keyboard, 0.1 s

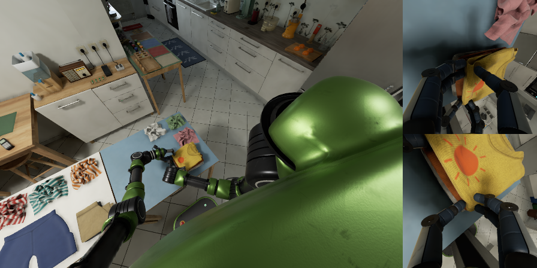R -132 902 270, 36 82 44, 87 -46 14, 15, tips 0 -16 145, 12 15 146, -12 15 146. L -207 900 375, 53 82 23, 66 -56 50, 14, tips 0 16 146, 12 -15 147, -12 -15 147. Base. Camera 1786, 0 85 53, 100 0 0

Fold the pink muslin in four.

R> r1 z7 L> z7 index 0 1 0
